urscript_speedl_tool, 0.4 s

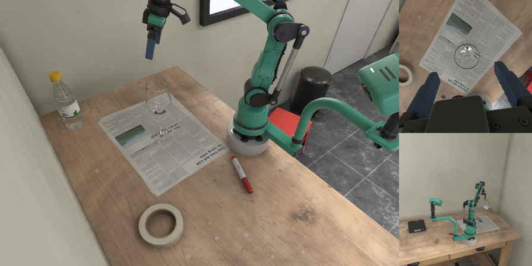R -121 352 680, -26 97 2, 10 0 100, 76. Camera 681, 1 71 71, 100 -1 0

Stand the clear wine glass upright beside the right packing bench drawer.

halt
